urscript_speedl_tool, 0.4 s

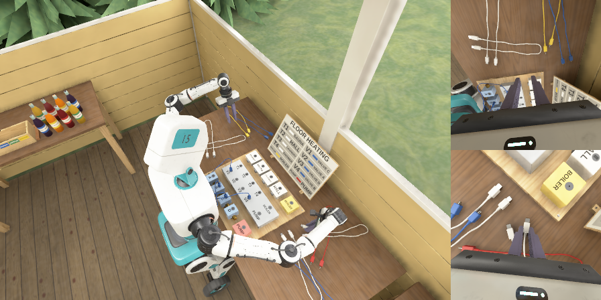R 320 1368 485, -30 94 15, 45 0 89, 15. L -54 1141 1075, 12 97 -22, 88 0 47, 30. Base. Camera 1383, -7 80 60, 100 8 0

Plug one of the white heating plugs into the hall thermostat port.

speedl(in_tool([0.030, 0.003, -0.076, -0.05, 0.04, 0.17]), a=5) # right
rq_move(255) # right
speedl(in_tool([0.055, -0.072, 0.055, 0.26, 0.33, -0.57]), a=5) # left
rq_move(196) # left
set_base([0.000, 0.000, 0.000])
